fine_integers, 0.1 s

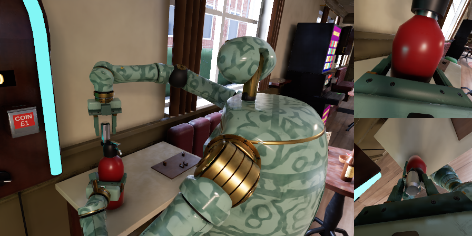R 535 7 309, 1 -2 -100, -68 -73 1, 48. L 515 7 124, 37 -93 1, -93 -37 0, 93. Base. Camera 3 649 647, 35 -88 -32, -92 -38 6
53517,700,30947,29128,-11403,244,4825,51470,661,12352,14729,-10051,14868,9261,0,0,0

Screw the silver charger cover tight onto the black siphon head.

53580,716,30995,30755,-5354,152,4825,51412,657,12134,14744,-10092,14871,8270,-4,-7,0
